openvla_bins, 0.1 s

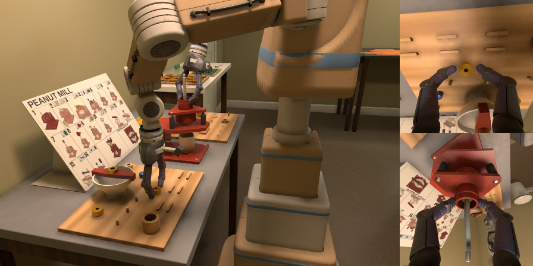R -49 -119 1032, -27 96 5, 71 23 -67, 38, tips 0 -27 146, 0 28 146. L -121 152 835, 2 93 37, -29 36 -89, 39, tips 0 28 146, 0 -27 146. Base. Camera 478, -2 -93 -37

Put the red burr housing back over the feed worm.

128 130 129 128 128 128 46 128 128 128 128 128 128 128 128 128 128 128 128 79 128 128 128 128 128 128 128 128 128
